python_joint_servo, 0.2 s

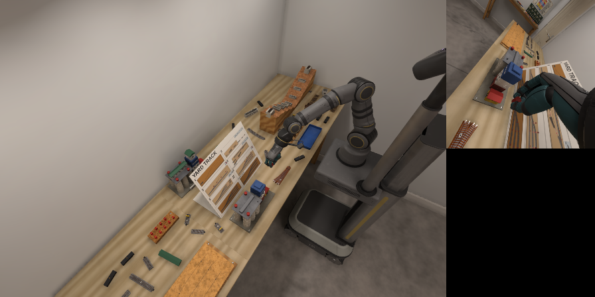R joints 10 17 59 108 3 30 -29, 354 351 192, 0 -1 -100, 33 94 -1, 6, tips 13 30 105, 18 50 106, 4 47 105. Torso joints 572. Base. Camera 100 976 1091, 44 -49 -76, -80 -60 -8
arm.servo_j([0.183, 0.291, 1.036, 1.890, 0.055, 0.518, -0.511])
arm.gripper.move(0.006)
arm.move_thumb(0.013, 0.030, 0.105)
arm.move_index(0.018, 0.050, 0.106)
arm.move_middle(0.004, 0.047, 0.105)
torso.move(0.572)
base.move(0.000, 0.000, 0.000)

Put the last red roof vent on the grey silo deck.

arm.servo_j([-0.022, 0.304, 0.949, 1.853, -0.047, 0.500, -0.341])
arm.gripper.move(0.000)
arm.move_thumb(0.014, 0.037, 0.103)
arm.move_index(0.018, 0.046, 0.104)
arm.move_middle(0.004, 0.045, 0.105)
